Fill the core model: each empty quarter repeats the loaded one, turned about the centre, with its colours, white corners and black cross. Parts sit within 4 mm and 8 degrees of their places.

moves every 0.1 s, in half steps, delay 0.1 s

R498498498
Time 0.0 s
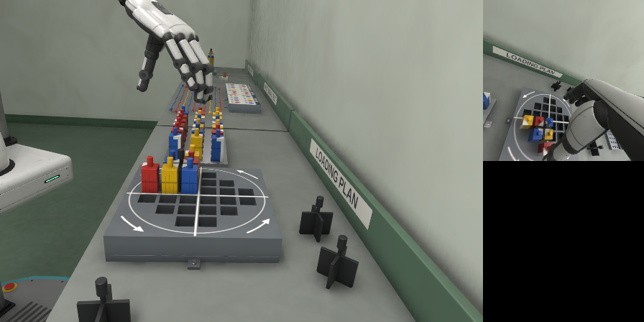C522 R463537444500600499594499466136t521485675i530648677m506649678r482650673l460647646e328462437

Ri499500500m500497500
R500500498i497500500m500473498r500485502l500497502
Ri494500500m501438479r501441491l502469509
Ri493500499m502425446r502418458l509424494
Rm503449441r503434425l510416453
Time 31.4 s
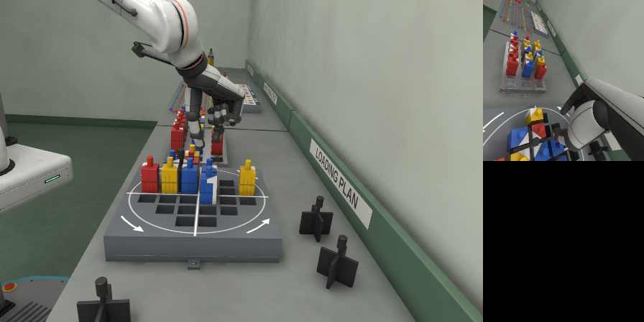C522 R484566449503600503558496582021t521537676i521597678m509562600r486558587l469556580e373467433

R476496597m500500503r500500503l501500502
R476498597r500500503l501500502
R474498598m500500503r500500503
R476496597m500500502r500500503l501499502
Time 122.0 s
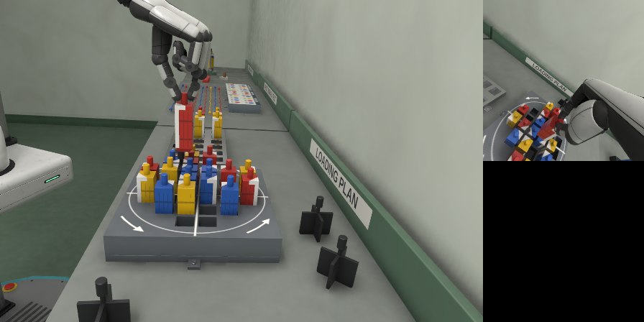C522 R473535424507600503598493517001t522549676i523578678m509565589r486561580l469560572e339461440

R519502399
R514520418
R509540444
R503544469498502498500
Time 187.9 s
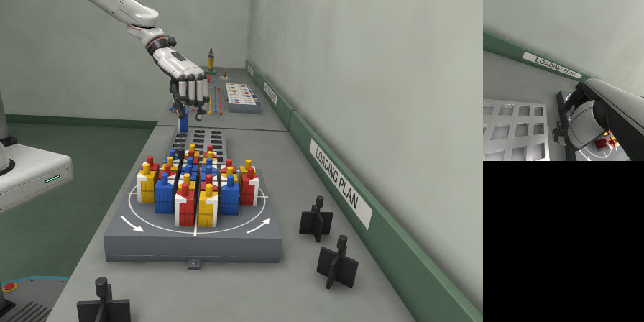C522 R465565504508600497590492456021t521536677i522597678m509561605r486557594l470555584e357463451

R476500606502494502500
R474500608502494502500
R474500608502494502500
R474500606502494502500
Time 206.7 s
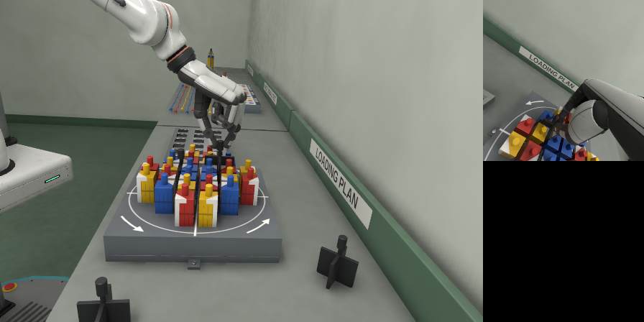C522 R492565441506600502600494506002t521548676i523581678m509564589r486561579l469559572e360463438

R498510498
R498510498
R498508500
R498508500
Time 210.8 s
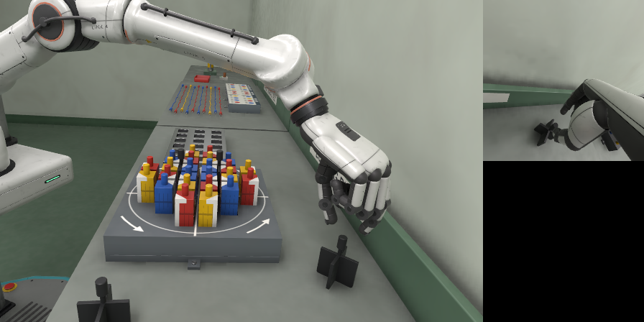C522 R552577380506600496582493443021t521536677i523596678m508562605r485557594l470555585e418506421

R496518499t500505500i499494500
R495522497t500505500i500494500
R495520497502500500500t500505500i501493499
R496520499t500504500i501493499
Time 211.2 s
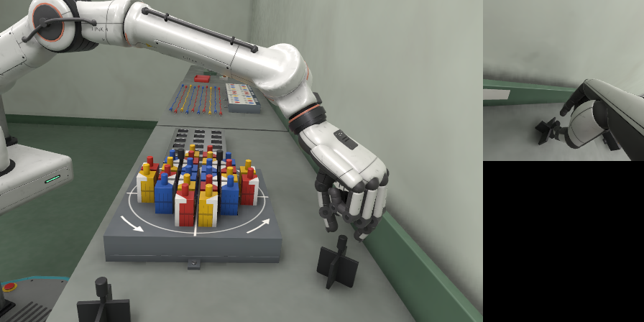C522 R552581380506600496582493443013t521542677i522591679m508562605r485557594l470555585e418506421

R496520501t500504500i501494500
R498518500t500504500
R498514498t500504500i501496500
Rt500505500i500495500
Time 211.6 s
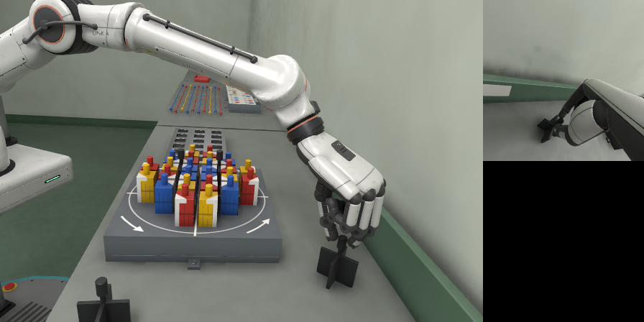C522 R552586380506600497582493443005t521547677i524584678m508562605r485557594l470555585e418507420

Rt500502500i500495500
Rt500503499i500497499
Rt501508497i501493497m500500496r500501496l501501497
Rt501512496i501490496m501500495r500500496l501501496
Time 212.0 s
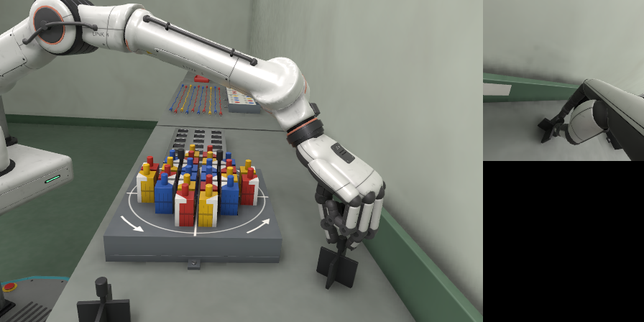C522 R552587379506600497582493443003t521548677i524581679m508562605r485557594l470555585e418507420

Rm501500495r500500496l501501496
R498494500t501511497i501490496m501500496r500500496l501501496
R498482500m500500496r500501496
R496464501m500500496r500501496l500501497
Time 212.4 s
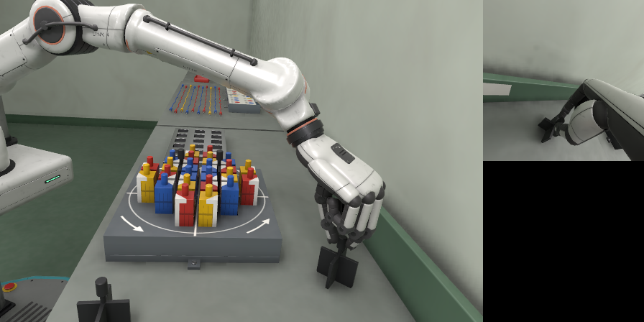C522 R552587379506600497582493443001t521549676i523581678m509562599r486557588l470557579e418507420

R490442504500496500500m500500496r500501496l500501497
R483426509500492500500m500500496r500501496l500501497
R469414518500484500500m500500496r500501496l500501497
R452412529500476500500m500500496r500501497l500501497
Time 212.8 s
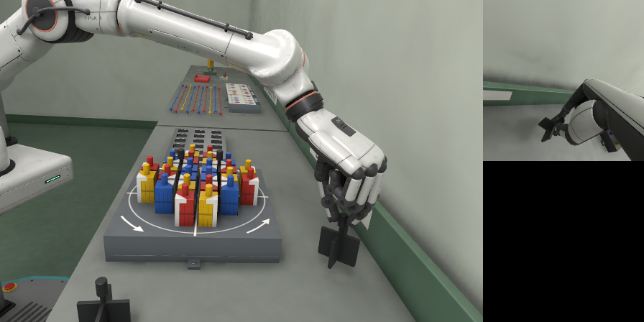C522 R550573381507600497584493447001t521549676i523581678m509562593r486558582l469558575e415502421

R437414537500472500500
R428424543500472502500i501490497m500502498r499502498
R421438548502472502500
R417448551502472502500
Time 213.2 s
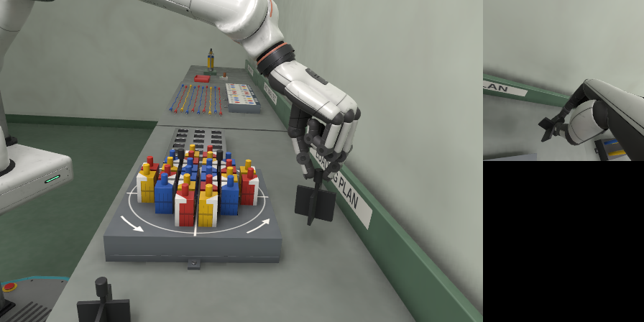C522 R536556390508600497593492465002t521549676i523581678m509564590r486560580l469559572e401485424

R412456554502472502500
R408462556502472502500
R406470557503472504500
R409478558503472504500
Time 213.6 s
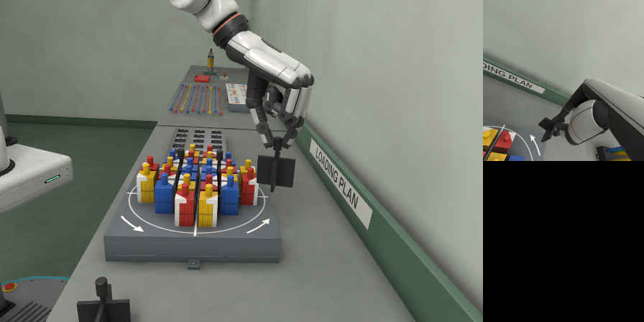C522 R518548402509600498598491485002t521549676i523581678m509564589r485560579l469559572e382471428

R411486558503472504500
R418494553503474504500
R430502543503482504500
R447510532503488504500
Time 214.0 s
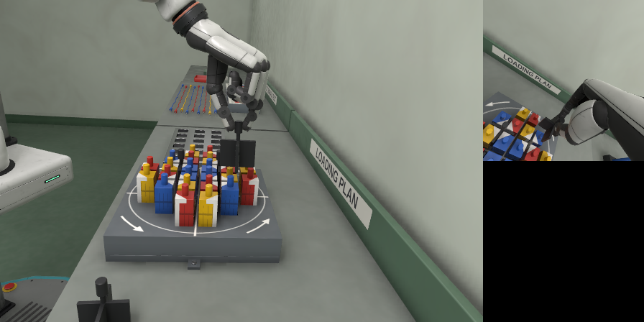C522 R500545414508600499600492504002t521549676i523581678m509564589r485560579l469559572e365464433

R467520520
R482530511
R492532503t500511497r500501500
R496530501502500502500
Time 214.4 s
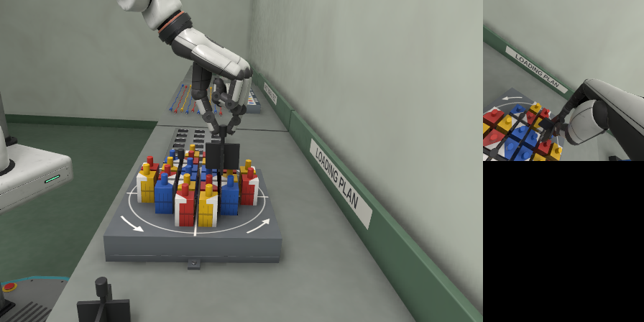C522 R493550418507600500599493508002t521549676i523581678m509564589r485560579l469559572e359463435

R498516498
hold
hold
hold
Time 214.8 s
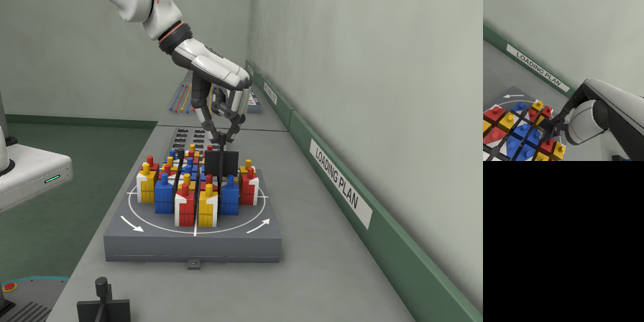C522 R493554418507600501599493508002t521549676i523581678m509564589r486561580l469559572e360463434

R498498500
R498500500500496500500
R496502503500494502500
R496504501
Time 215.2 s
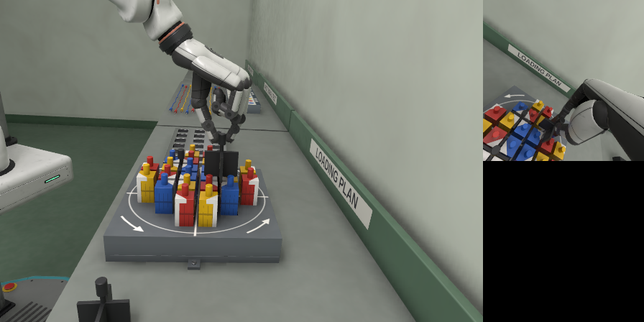C522 R493554418507600501599493509002t521549676i523581678m509564589r486561580l469559572e361463434

R496506501
R498508498
R498510498
R498510498
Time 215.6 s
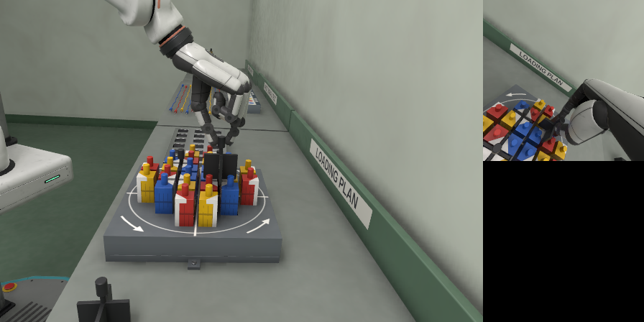C522 R493556418506600502599494510002t521549676i523581678m509564589r486561580l469559572e361463434

R498508500
R498508500
R496508501
R496508501
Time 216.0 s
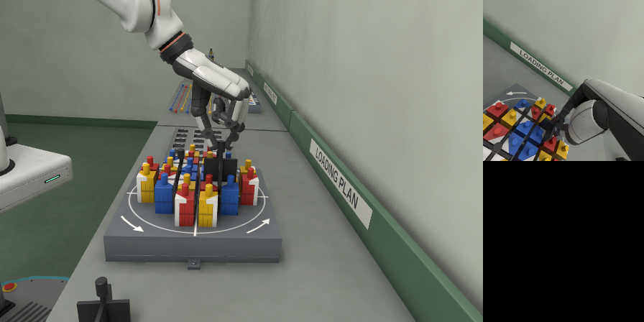C522 R493558418506600502599494510002t521549676i523581678m509564589r486561580l469559572e362463434

R498508498
R498510498
R498510498
R498508500
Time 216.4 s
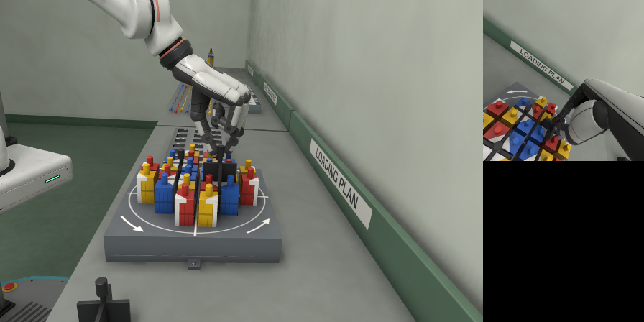C522 R493561418506600502599494510002t521549676i523581678m509564589r486561580l469559572e363463433

R498508500
R498510500
R498510498
R498508498
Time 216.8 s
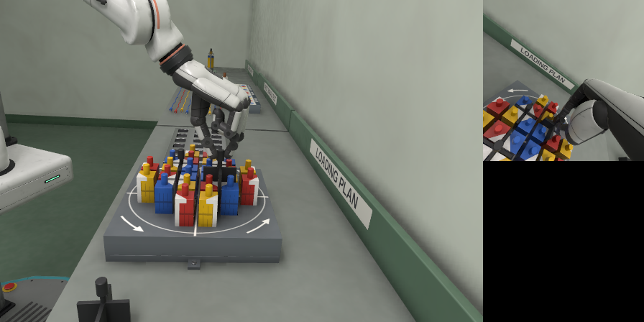C522 R493563418506600502599494510002t521549676i523581678m509564589r486561580l469559572e364464433

R498508500
R498510500
R498510500
R498508498
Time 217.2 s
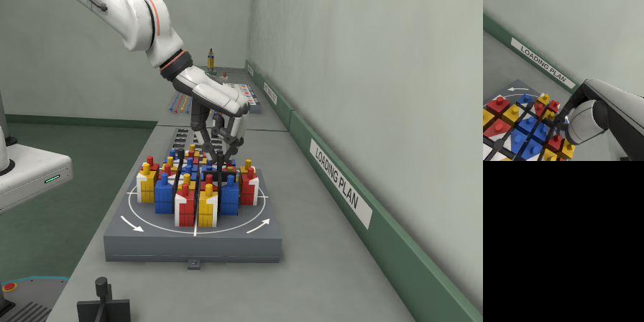C522 R493566418506600502599494510002t521549676i523581678m509564589r486561580l469559572e365464433

R496508499
R496508499
R498508500
R498510500
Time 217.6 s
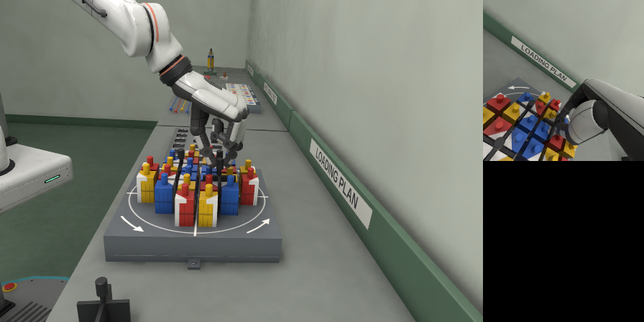C522 R493568418506600502599494510002t521549676i523581678m509564589r486561580l469559572e365464433

R498510500
R498508498
R498506500
R498506500
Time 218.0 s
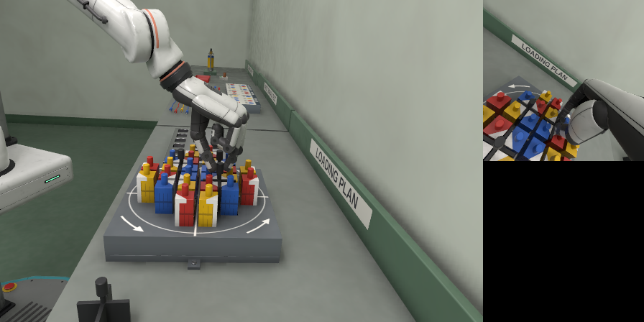C522 R493571418506600502599494510002t521549676i523581678m509564589r486561580l469559572e367464432

hold
R498500498
hold
hold
Rt500507498i501492498
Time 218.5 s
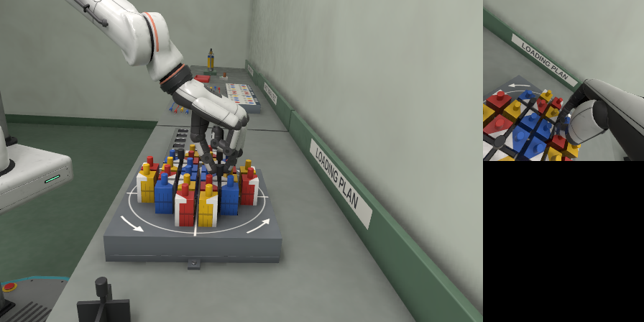C522 R493572418506600502599494510002t521549676i523581678m509564589r486561580l469559572e367465432

R498496500t500502499i500498499
R498494500t500499500i500501500
R498492500t500499500i500501500
R495480497t500498500i500502500
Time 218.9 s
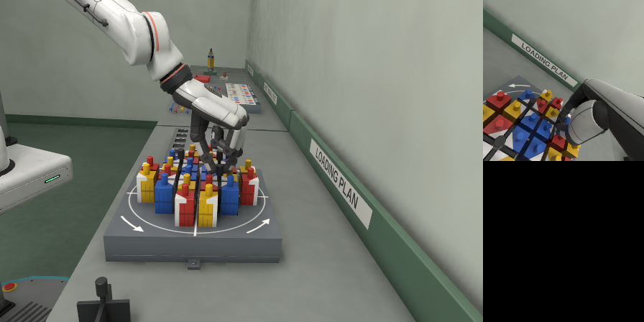C522 R493571418506600502599494510004t520548676i523582678m509564589r486561580l469559572e367465432

R492468491t500498500i499502500
R485462470t501494500i499507500m500499503r500499502l500499502
R472464446t501490500i499512500m500498506r500496505l501497504
R462476423m500498510r500497509l502496506
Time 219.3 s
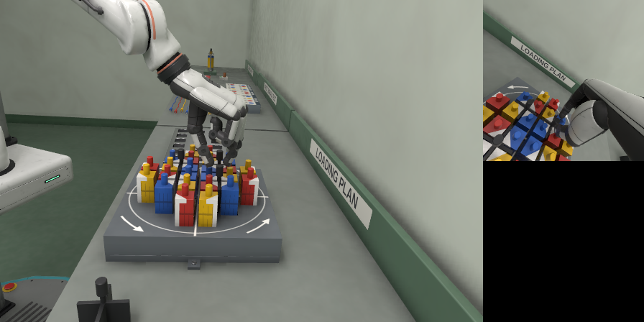C522 R492566416506600501599494510009t521545676i522586678m509564590r486561580l468559573e364464433

R456488410m500500506r500499506l501498507
R453496407500498500500m499501505r500500503
R453498407m499500503r500500503l501500502
R453500407m500500503l501500503
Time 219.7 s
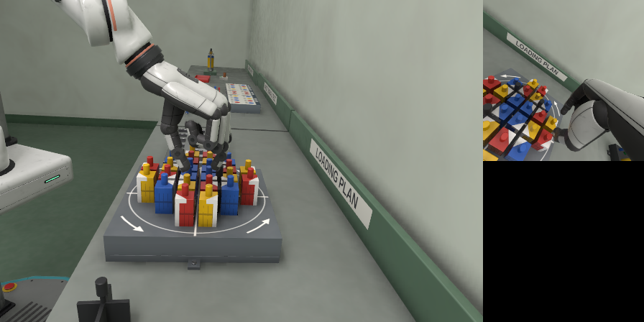C522 R483562397507600502599493511021t521537676i522596678m509563599r486558588l469556581e360463430

R453500407m500500503r500500503
R453504407m500500503r500500503l500500502
R455508406498498500500m500500503r500500503l500500501
R455512406m500500502
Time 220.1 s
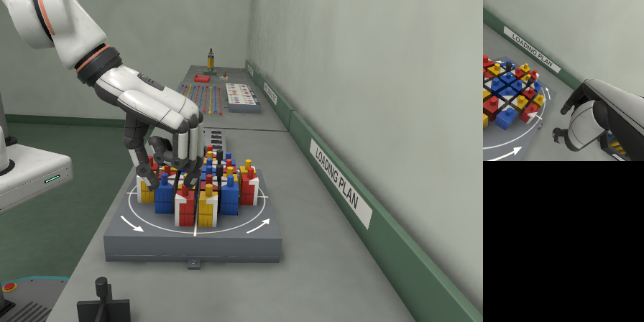C522 R474563379507600502599493511022t521536676i522597678m509562603r486557592l470555584e360464425

R456516408
R456524410
R457532416
R463538429500498500500
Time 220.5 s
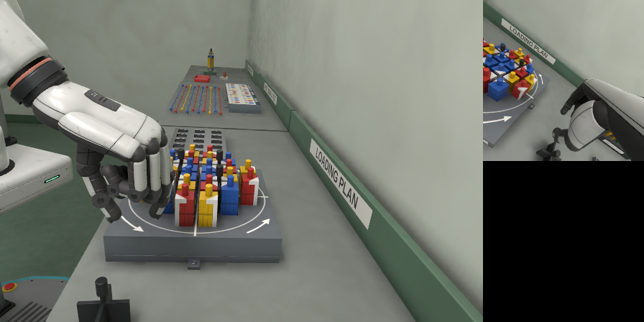C522 R463567357507600502599493513021t521536676i522597678m509562605r486557594l469555584e362466417

R472540446
R485536470
R492528487
R495514497
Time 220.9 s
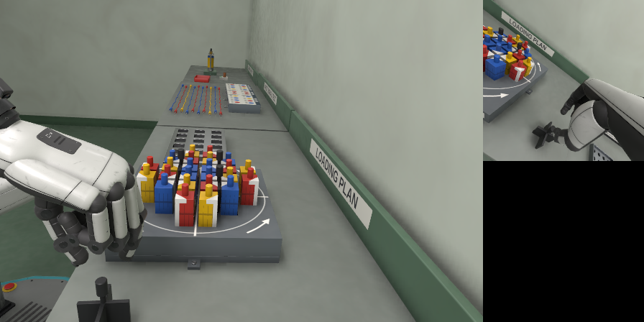C522 R457575344507600502599492514021t521536676i522597678m509562605r486557594l469555584e365469408

R498504500
hold
hold
hold
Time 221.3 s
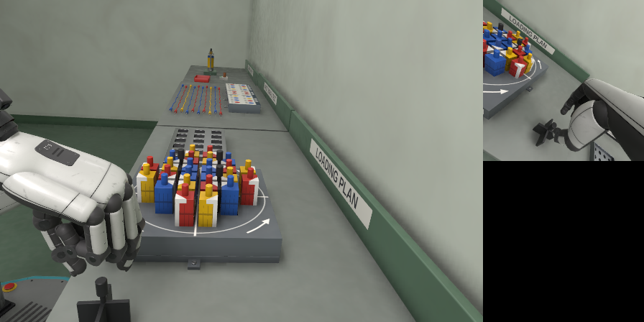C522 R457578344507600502599493513021t521536676i522597678m509562605r486557594l469555584e366470407

hold
R498496502
hold
R498498502
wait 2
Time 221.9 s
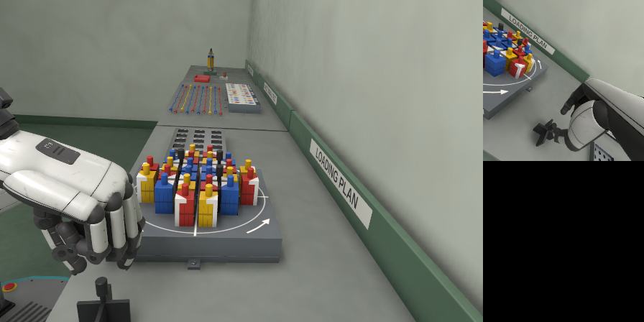C522 R457577344507600502599493513021t521536676i522597678m509562605r486557594l469555584e365470408

R496508503t500502500i499497500
R494518501t500504500i499495500
R494524501i500495500
R496522501t500503501i500494500
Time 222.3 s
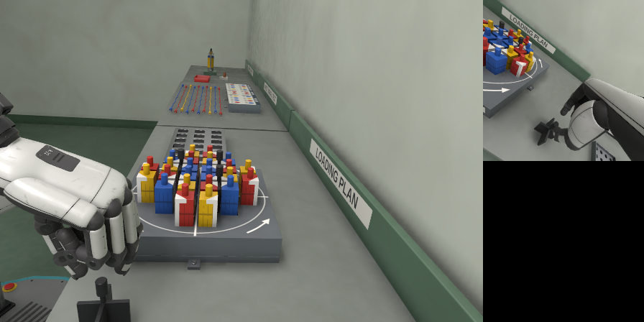C522 R456580344507600502599493513017t521539676i521593678m509562605r486557594l469555584e366470407

R498522500t500503501i500494500
R498520500t500504500i500494500
R498518502t500506500i501494500
R498512502t500506500i501494500
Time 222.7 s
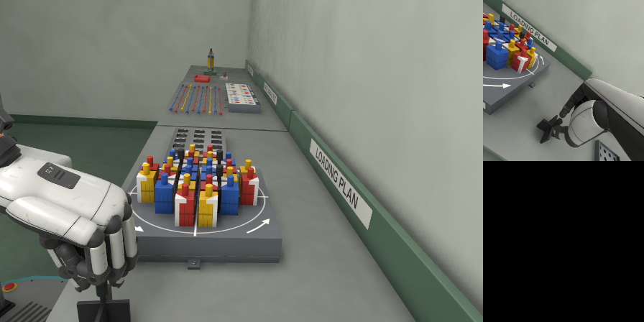C522 R456585344507600502599493513009t521543677i522586679m509562605r486557594l469555584e367471405

R498506502t500505500i501494500
Rt500506500i501494500
Rt500504499i500496499
Rt501508497i501492497m500500497r500500497l501500498
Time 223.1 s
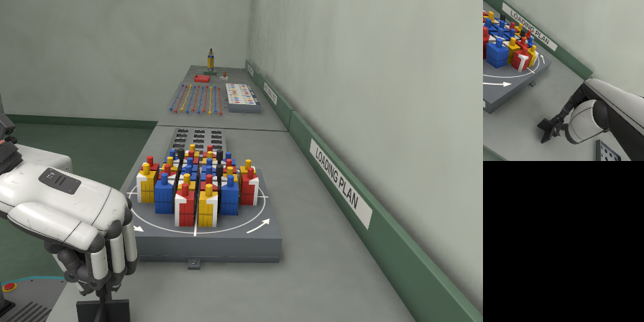C522 R456587344507600502599493514003t521548677i523582679m509562605r486557594l469555584e367472405

Rt501511496i502488495m500499495r500500496l501501496
Rt501512496m500500495r500500496
R498496500m500500495r500500496l501501496
R498484500m500500496r500500496l501501497
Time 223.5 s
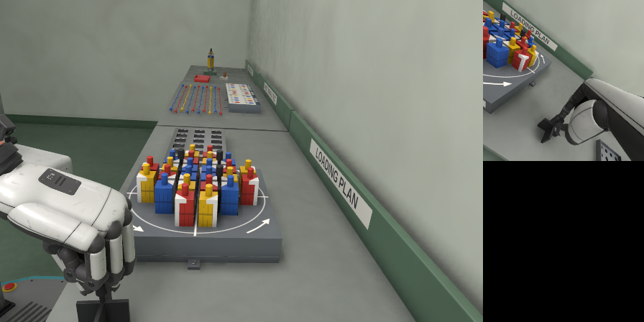C522 R456587344507600502599493514001t522549676i523581678m509562600r486557590l470556580e367472405

R500468502t501511497m500500496r500501496l501501497
R501448508m500500496r500501496l500501497
R500434514m500500496r500501496l500501497
R503424530m500500496r500501496l500501497
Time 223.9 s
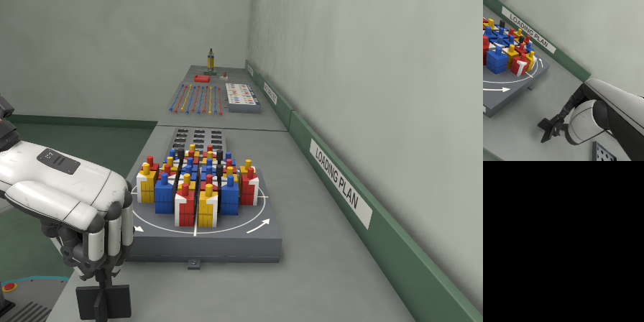C522 R456581344507600502599493513001t522549676i523581678m509562595r486558585l470558576e366470407

R508418545500502502500m500500496r499501497l500501497
R511422563
R513428575500502500500m500502498r499502498l500501499
R512440583500502500500
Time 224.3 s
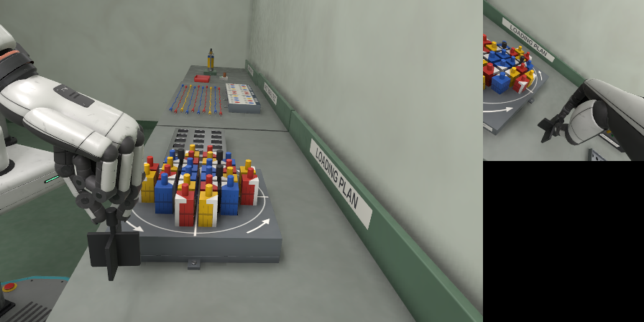C522 R458562356507600501599493512002t522549676i523581678m509563590r486559581l469559573e360465418

R515446589
R516456591502502500500
R516462595
R515468597
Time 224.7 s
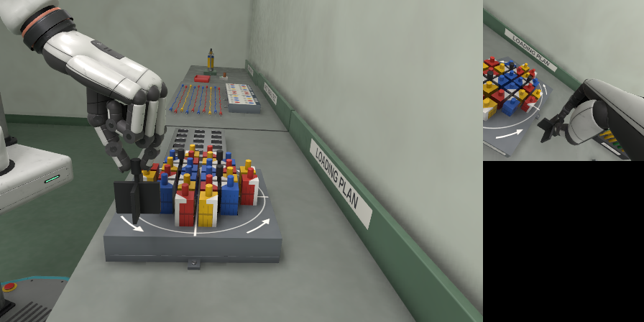C522 R462551375507600501599493510002t522549676i523581678m509564589r485560580l469560572e352462431

R517474597502502500500
R517480599
R517486597
R516490593500502500500
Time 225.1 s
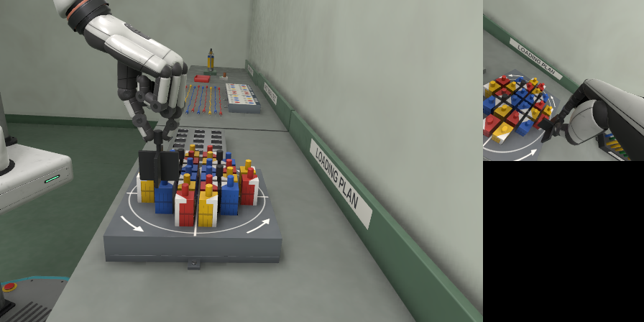C522 R466546397507600501599493509002t522549676i523581678m509564589r485560580l469560572e344461438

R512496581
R512502567502500500500
R508512547
R502522526
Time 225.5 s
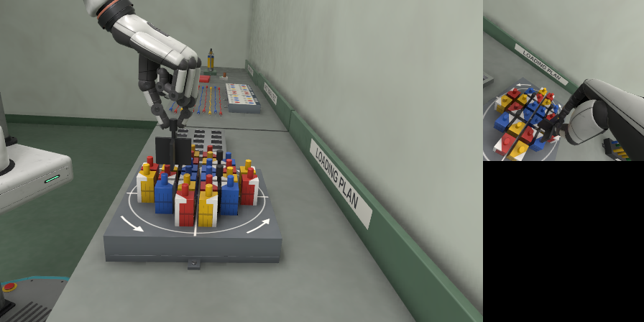C522 R470546414506600500599494508002t522549676i523581678m509564589r485560580l469560572e339461440

R500528512
R499528504
R498526500
R498514498
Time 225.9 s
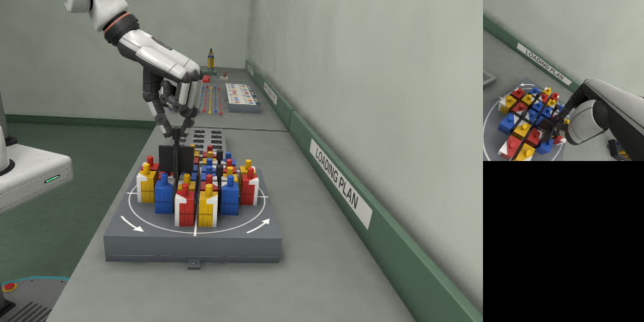C522 R470552416506600501599494508002t522549676i523581678m509564589r485560580l469560572e340461440

R498504498
hold
hold
hold
hold
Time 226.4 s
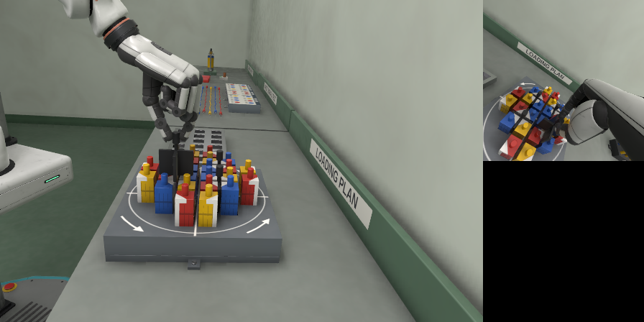C522 R470554416507600501599493508002t522549676i523581678m509564589r485560580l469560572e340461440

R500500498
hold
hold
R498498498
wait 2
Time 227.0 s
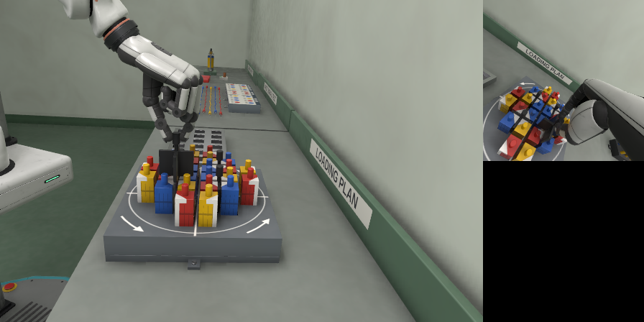C522 R470554416507600501599493508002t522549676i523581678m509564589r485560580l469560572e340461440

R500498500
R504500499498500502500
R504504497
R500506500
R498506500
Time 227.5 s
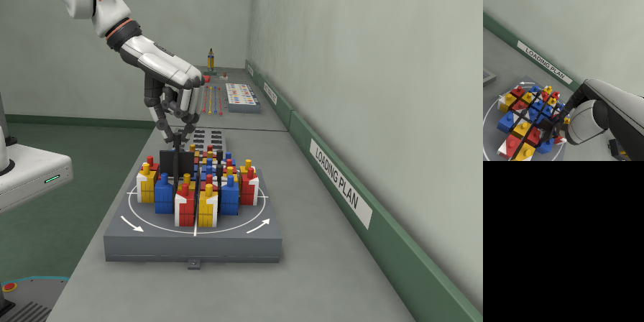C522 R471555416505600500600495508002t522549676i523581678m509564589r485560580l469560572e341461439

R498506500
R498508498
R498510498
R500510500
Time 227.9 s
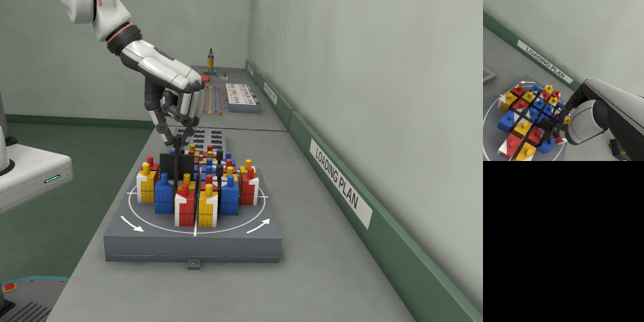C522 R471556416505600501600495508002t522549676i523581678m509564589r485560580l469560572e342461439

R500510500
R498510500
R498508498
R498508498
